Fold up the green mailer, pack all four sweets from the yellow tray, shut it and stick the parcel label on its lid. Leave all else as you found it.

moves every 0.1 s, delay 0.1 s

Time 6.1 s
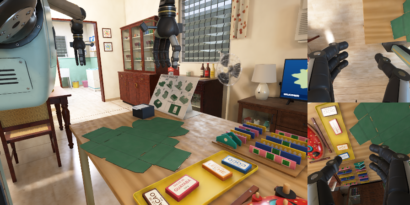C515 R511505415500600500455499590055t500458645i523530647m500530647r477530647e505420340 L375506552499600499544500410054t500542646i523470647m500470647r477470647e358424478

Rt500511500i500498500m500498500r500498500 Lt500490500 B469551533
Rt500502500i500499500m500499500r500499500 Lt500498499i500502499 B468552534
Rt500508499i500495499m500495499r500495499 Lt500491498i500506499m500505499r500505499 B470550532
Rt500502500i500499500m500499500r500499500 Lt500497499i500501500m500500499r500500499 B473546529
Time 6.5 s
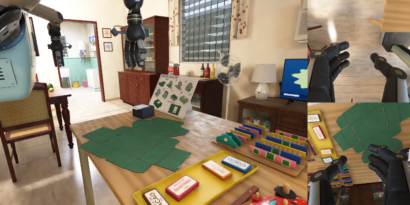C515 R482505439500600500447500585045t500465645i523528646m500528646r477528646e485420363 L334507562500600499553499415044t500535645i523473646m500473647r477473647e325424487

Rt500505500 Lm500500499r500500499 B477539525
Rt500507499i500498500m500498500r500498500 Lt500498500m500498500r500498500 B483529519
Rt500503500i500502500m500502500r500502500 Li500498500 B489519513
Rt500501500 Li500499500 B495508505
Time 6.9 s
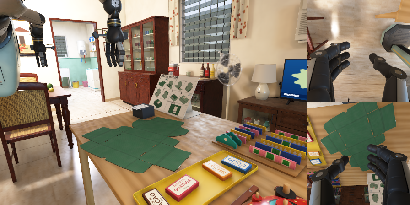C515 R463505453500600500442500581037t500471644i523526646m500526646r477526646e471420376 L307507566500600499558499418040t500531645i523473647m500473646r477473646e304424490

hold
hold
hold
hold
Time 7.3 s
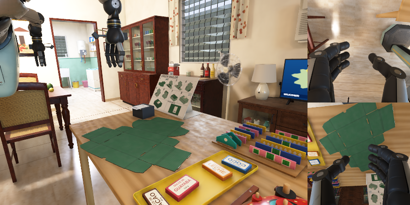C515 R465506452499600500442499581040t500471645i523528646m500528646r477528646e471420377 L309506565499600499558500418040t500530645i523472647m500473646r477473646e304424490

hold
hold
hold
L502497497
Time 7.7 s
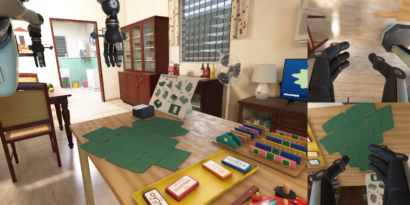C515 R463505453500600500442500581040t500471645i523528646m500528646r477528646e470420377 L307507566500600499558499418040t500530645i523472647m500473646r477473646e303424490

hold
R500502497
R508518484502497502500
R518537467504495504500
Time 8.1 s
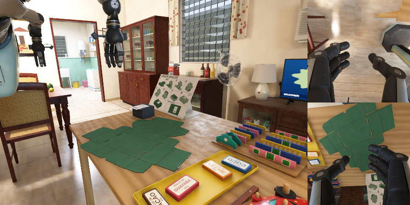C515 R465508450499600501440499580040t500471645i523528646m500528646r477528646e474421374 L308507566500600499558499418040t500530645i523472647m500473646r477473646e304424490

R525547457506494506500
R526549455506493506500e537529455
R524549457506493506500e530529456
R521547460506493506500
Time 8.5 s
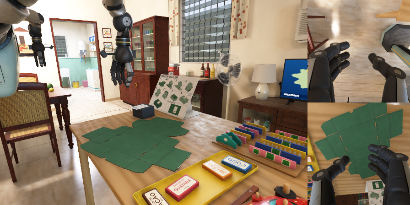C515 R476530432490599509433486573040t500471645i523528646m500528646r477528646e490434354 L309506565500600499558500418040t500530645i523472647m500473646r477473646e304424490

R521547460505494506500
R523547459505494505500
R524549458505493505500e516544457
R524548459506493506500e512549457
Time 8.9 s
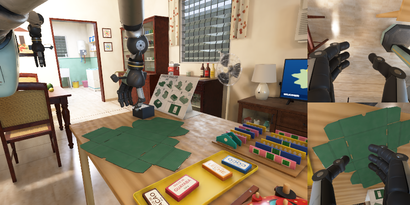C515 R485551415481597515428475565040t500471645i523528646m500528646r477528646e498451334 L308506566500600499558499418040t500530645i523472647m500473646r477473646e304424491

R523546460505494506500e506543462
R522545461505494505500e502541464
R518538467505495504500e499532473
R515532473504496503500e498524482
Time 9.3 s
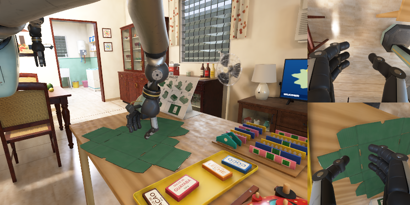C515 R495570399471593521425464556040t500471645i523528646m500528646r477528646e499468319 L308506566500600499558499418040t500530645i523472647m500473646r477473646e304424491

R509519484e499515490
R503506494
hold
hold
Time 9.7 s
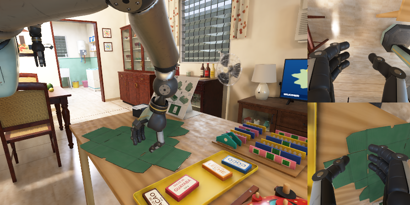C515 R497575395470593522425462554040t500471645i523528646m500528646r477528646e499472316 L308506566500600499558499418040t500530645i523472647m500473646r477473646e304424491

hold
hold
R500499500
hold
R499499500
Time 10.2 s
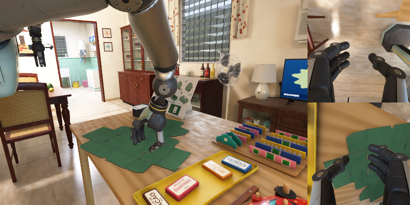C515 R497575395470593522425463554040t500471645i523528646m500528646r477528646e499472316 L308506566500600499558499418040t500530645i523472647m500473646r477473646e304424491

hold
hold
hold
L500500498
L499504497499501500500
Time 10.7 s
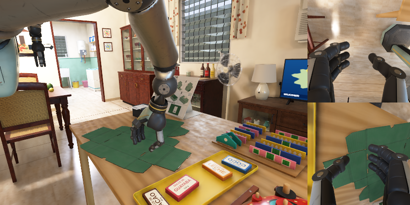C515 R497575395470593522425463554040t500471645i523528646m500528646r477528646e499472316 L308506566500600499558499418040t500530645i523472647m500473646r477473646e304424491

L498513494498503499500
L498525491497506499500
L499536487496509499500
L502547484495512498500e483525507
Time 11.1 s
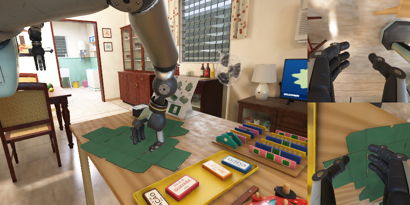C515 R497575395470593522425463554040t500471645i523528646m500528646r477528646e499472316 L308517562501600495550495414040t500530645i523472647m500473646r477473646e300429492

L508555479494515497500e481532509
L516562475493519496500e483536511
L526566471493522495500e486539512
L538570466493526493500e489544514
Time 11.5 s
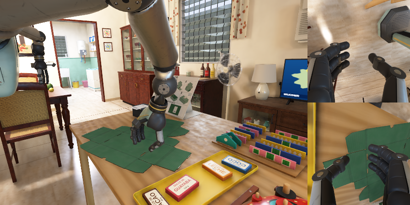C515 R497575396470593522425463554040t500471645i523528646m500528646r477528646e499472316 L314544552504599484524483404040t500530645i523472647m500473646r477473646e293444496

L549569462494530492500e494547516
L561565458496534490500e500549518
L571558453497536488500e506550519
L580549449499539487500e514549521
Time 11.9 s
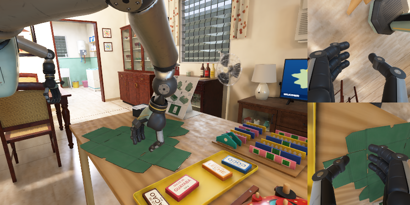C515 R497575396470593522425463554040t500471645i523528646m500528646r477528646e499472316 L340572533507596473473476407040t500530645i523472647m500473646r477473646e293465504

L584537447501541486500e523545523
L586527444503542485500
L584515443505541484500
L580506441507542483500e538530520
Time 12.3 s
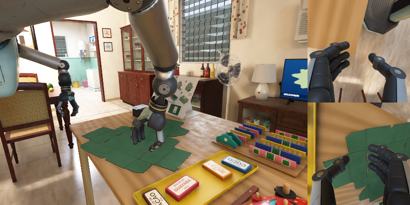C515 R497575395470593522425463554040t500471645i523528646m500528646r477528646e499472316 L377585509511595471419491442040t500530645i523472647m500473646r477473646e305484513

L571497443508540483500e544520519
L568490441510542483500e548514519
L555487446510538485500e546508516
L542485452509533486500e542504511
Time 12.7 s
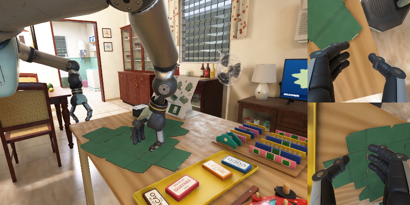C515 R497575395470593522425463554040t500471645i523528646m500528646r477528646e499472316 L404582485518595475402518498040t500530645i523472647m500473646r477473646e324490521

L533484456509530487500e540501508
L525485462509526489500e535498507
L519486468508523490500e531496505
L513488475507519492500e525496503
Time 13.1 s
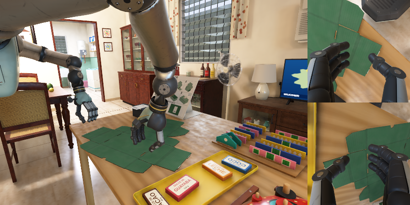C515 R497575395470593522425463554040t500471645i523528646m500528646r477528646e499472316 L416576468525595479414531540040t500530645i523472647m500473646r477473646e340489523

L508491481505514494500e518496502
L505493487503509496500e512495502
L502496493502505498500
hold
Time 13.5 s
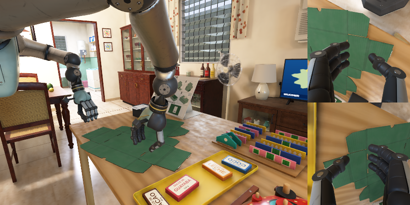C515 R497575395470593522425463554040t500471645i523528646m500528646r477528646e499472316 L419573462528594480423534555040t500530645i523472647m500473646r477473646e346488524

hold
hold
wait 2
L498500501
hold
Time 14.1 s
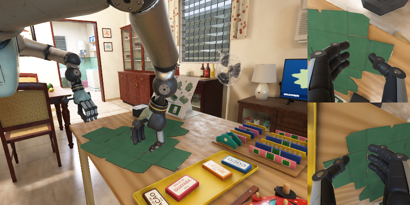C515 R497575395470593522425463554040t500471645i523528646m500528646r477528646e499472316 L419573462528594480423534555040t500530645i523472647m500473646r477473646e346488524

hold
hold
R501506501502500503500 L498507497498500497500
R502513502504500505500 L497515493496500494500
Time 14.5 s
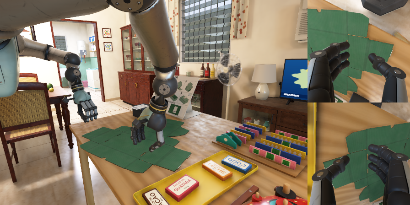C515 R497576396468592523425461554040t500471645i523528646m500528646r477528646e499473316 L419574462529593479424536554040t500530645i523472647m500473646r477473646e344489524

R502516503504500506500 L497519492495500493500
R503515504504500506500 L497518492495500493500
R503515503504500505500 L496518492495500493500
R502513502504500505500 L496517492496500493500
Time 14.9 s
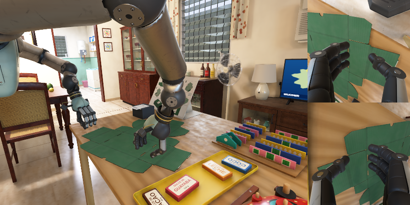C515 R499583397460587528429451551040t500471645i523528646m500528646r477528646e500478319 L418582458538588472428547551040t500530645i523472647m500473646r477473646e335494522

R502512502504500505500 L497515494496500493500
R502511502503500504500 L497513494496500494500
R501510502503500503500 L497512494497500495500
R500508501502500503500 L498510495497500496500
